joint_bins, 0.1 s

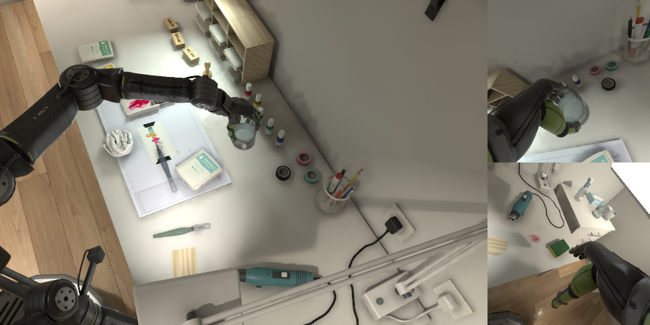R joints 116 4 -103 107 -104 80 -75, 419 79 186, 0 0 -100, 100 0 0, 96, tips 15 -12 123, 21 106 124, 4 106 125, -13 107 122, -28 104 102. L joints 38 85 -36 72 66 -58 50, 457 689 117, 15 -11 -98, -57 -82 0, 62, tips 15 -13 125, 21 -91 126, 4 -90 125, -12 -85 121, -28 -86 109. Torso joints 315. Camera 607 -7 1112, -10 51 -85, 94 32 9

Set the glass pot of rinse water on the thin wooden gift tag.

128 128 128 128 128 128 128 255 128 128 128 128 128 128 128 128 128 128 128 128 128 128 128 128 128 128 128 128 128 128 126 128 127 128 128 129 128 128 129 128 128 128 128 128 128 128 128
